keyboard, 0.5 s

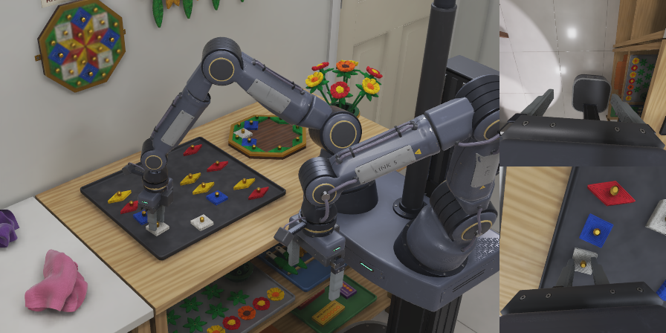R -253 1158 1478, -5 100 2, 39 0 92, 31. L 126 910 992, 0 100 0, -59 0 81, 110. Base. Camera 1189, 0 55 83, 100 0 0

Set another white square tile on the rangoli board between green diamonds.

R> x21
